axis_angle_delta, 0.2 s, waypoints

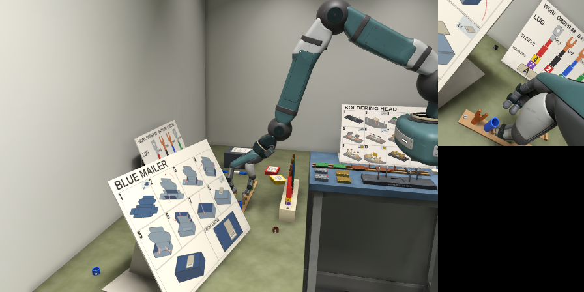R 607 18 902, 1 10 -99, 99 -14 0, 28, tips 15 25 125, 24 68 126, 7 69 125. Base. Camera 404 1140 1339, 23 -94 -25, -97 -24 0

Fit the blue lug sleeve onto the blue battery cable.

position: 0.2 0.3 -0.8; rotation: 0.89 -0.44 0.08 0.5; gripper: 2.8; thumb: 0.0 -0.1 0.0; middle: 0.0 0.1 0.0
base: 0.0 0.0 0.0
